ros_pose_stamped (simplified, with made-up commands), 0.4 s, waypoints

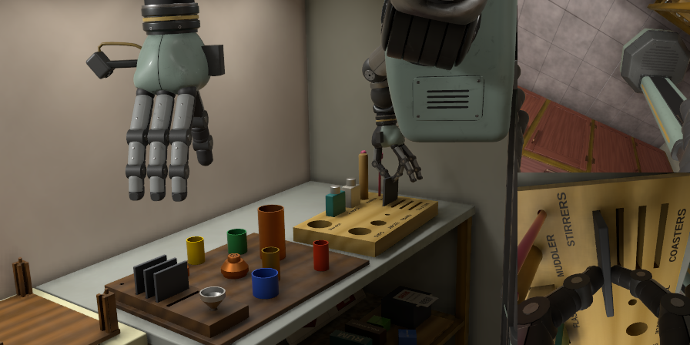R 180 -758 116, -7 13 -99, -92 37 12, 1, tips 0 -8 144, 23 78 145, 0 11 146, -23 79 145. L 334 448 433, 0 0 -100, 0 -100 0, 126, tips 0 76 145, 23 -74 147, 0 -74 147, -23 -74 147. Base. Camera 70 1122 599, 25 -94 -24, -97 -24 -5
right_pose: {position: {x: 0.1798, y: -0.7581, z: 0.1157}, orientation: {x: -0.555, y: 0.828, z: 0.073, w: 0.004}}
right_gripper: {position: 0.0013}
right_thumb: {thumb_x: 0.0000, thumb_y: -0.0078, thumb_z: 0.1442}
right_index: {index_x: 0.0230, index_y: 0.0777, index_z: 0.1446}
right_middle: {middle_x: 0.0000, middle_y: 0.0112, middle_z: 0.1461}
right_ring: {ring_x: -0.0230, ring_y: 0.0791, ring_z: 0.1449}
left_pose: {position: {x: 0.3339, y: 0.4478, z: 0.4327}, orientation: {x: 1.000, y: 0.000, z: -0.001, w: 0.000}}
left_gripper: {position: 0.1261}
left_thumb: {thumb_x: 0.0000, thumb_y: 0.0757, thumb_z: 0.1449}
left_index: {index_x: 0.0230, index_y: -0.0741, index_z: 0.1465}
left_middle: {middle_x: 0.0000, middle_y: -0.0741, middle_z: 0.1465}
left_ring: {ring_x: -0.0230, ring_y: -0.0741, ring_z: 0.1465}
base: {forward: 0.0000, left: 0.0000, turn_left: 0.000}

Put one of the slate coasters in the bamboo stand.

right_pose: {position: {x: 0.1821, y: -0.7532, z: 0.1076}, orientation: {x: -0.555, y: 0.830, z: 0.059, w: -0.016}}
right_gripper: {position: 0.0000}
right_thumb: {thumb_x: 0.0000, thumb_y: 0.0057, thumb_z: 0.1376}
right_middle: {middle_x: 0.0000, middle_y: -0.0094, middle_z: 0.1355}
right_ring: {ring_x: -0.0230, ring_y: 0.0788, ring_z: 0.1451}
left_pose: {position: {x: 0.3336, y: 0.4480, z: 0.4328}, orientation: {x: 1.000, y: 0.000, z: -0.001, w: 0.001}}
